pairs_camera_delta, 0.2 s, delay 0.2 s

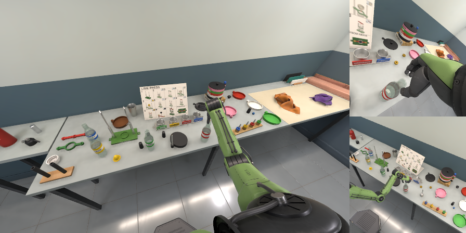R 236 21 782, 0 73 69, 54 -58 61, 42, tips 15 18 124, 24 75 126, 6 75 125, -10 40 66. Base. Camera 783, 0 -73 -69

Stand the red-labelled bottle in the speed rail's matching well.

position x=+1 y=+22 z=+24 rotation rx=-0.1 ry=-1.1 rz=-1.1 grip=-14 thumb thumb_x=+0 thumb_y=+6 thumb_z=+0 index index_x=+0 index_y=-10 index_z=+0 middle middle_x=+0 middle_y=-8 middle_z=+0 ring ring_x=+0 ring_y=+0 ring_z=+0
